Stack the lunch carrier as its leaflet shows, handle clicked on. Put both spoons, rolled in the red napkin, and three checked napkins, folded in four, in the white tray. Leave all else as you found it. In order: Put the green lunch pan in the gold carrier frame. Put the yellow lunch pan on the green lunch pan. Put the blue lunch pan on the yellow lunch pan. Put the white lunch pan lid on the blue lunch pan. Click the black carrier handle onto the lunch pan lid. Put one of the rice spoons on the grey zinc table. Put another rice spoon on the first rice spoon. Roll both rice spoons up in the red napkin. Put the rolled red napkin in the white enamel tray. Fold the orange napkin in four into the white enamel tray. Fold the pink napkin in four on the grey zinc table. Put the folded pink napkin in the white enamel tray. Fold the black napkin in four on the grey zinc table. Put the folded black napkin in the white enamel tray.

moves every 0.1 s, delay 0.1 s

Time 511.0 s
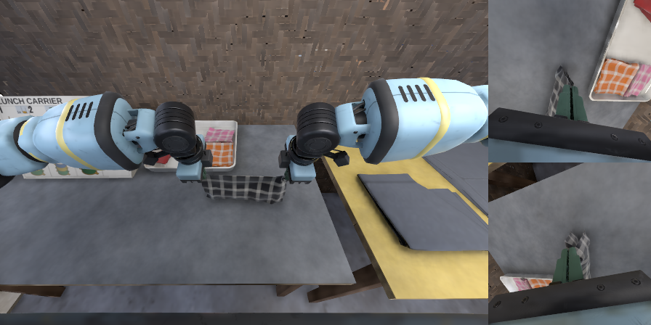C546 R534597327500596528499528404001e604524286 L470597327500596528500472596002e396542289 E500546

R501505491501500500500 L499505492
R501504492502500500500 L499505492501500500500
R500505492502500500500 L500505492502500500500
R500505492502500500500 L500504492
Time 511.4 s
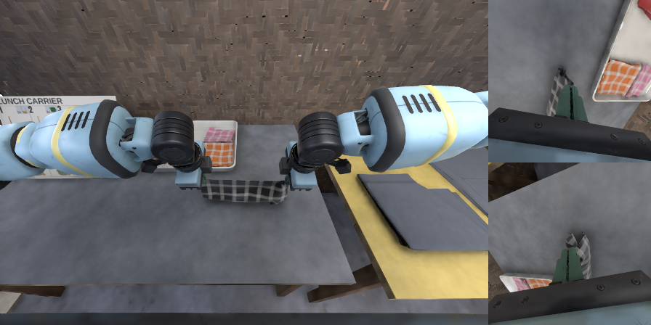C546 R534599324500595531500531405001e605524285 L470599324500595530500470595002e395543288 E500546

R501505492 L499504492502500500500
R501505492501500500500 L499504492
R500505492501500500500 L499505492502500500500
R500504492502500500500 L499505493
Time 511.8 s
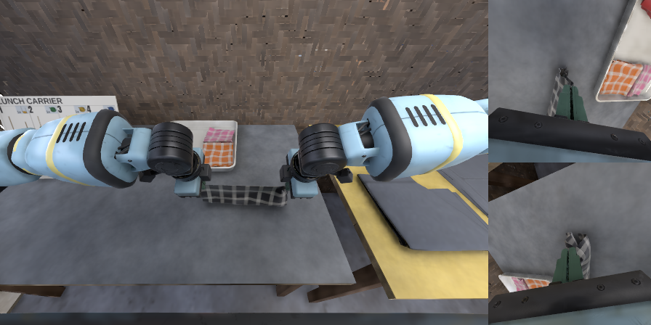C546 R534601320500594533500533406001e606525285 L470601320501594534500466594002e393544287 E500546

hold
hold
L500500500
hold
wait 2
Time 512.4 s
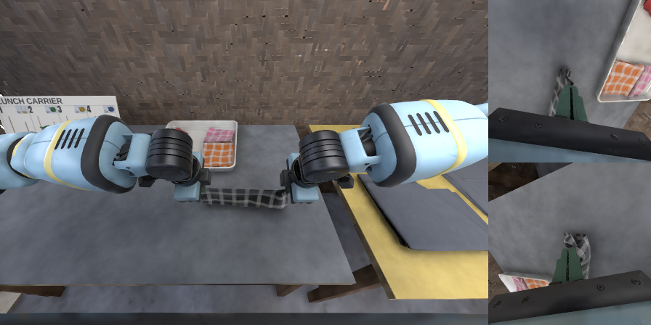C546 R534602318500594534500534406001e606526285 L470602319501594534500466594002e393545287 E500546

B492500500
B478499500
R501499497 B467498500
B466498499
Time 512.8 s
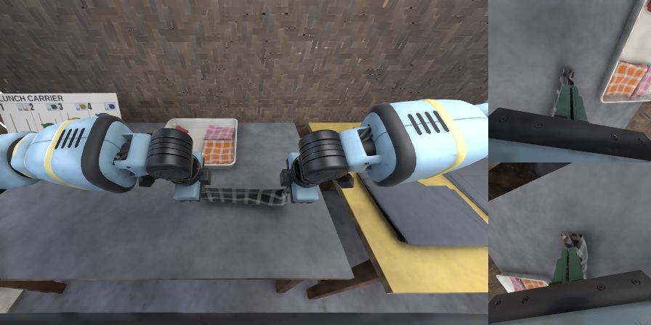C546 R534602318500594533500533406001e606525285 L470602318501594533500467594002e393545288 E500546

B477498499
hold
hold
hold
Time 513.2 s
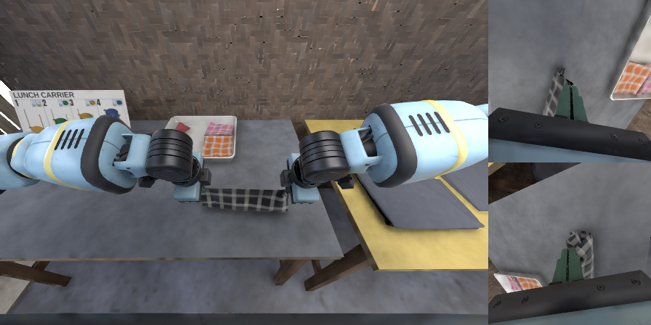C546 R534602318500594534500534406001e606526285 L470602319501594534500466594002e393545287 E500546

hold
hold
hold
hold
